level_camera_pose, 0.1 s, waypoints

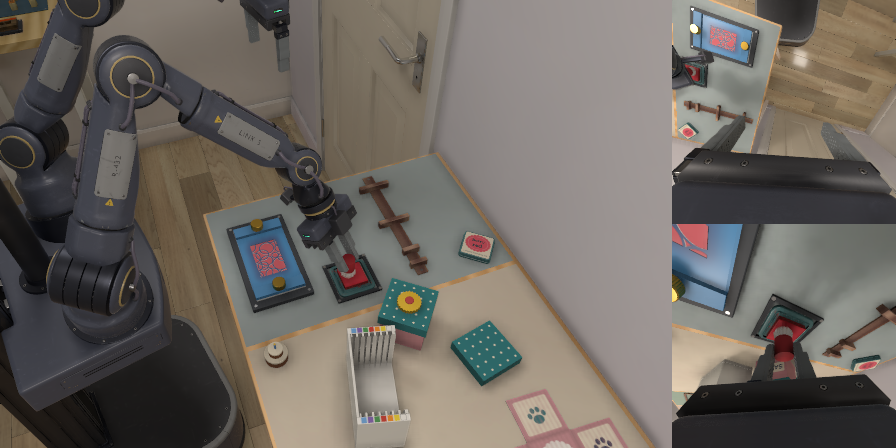R 21 884 675, 40 88 -27, 58 0 82, 26. L -132 616 982, 0 100 0, -54 0 84, 110. Base. Camera 1794, 0 76 66, 100 0 0
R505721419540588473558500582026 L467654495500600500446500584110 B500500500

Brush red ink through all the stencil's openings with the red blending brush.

R506721417540588473556500583000
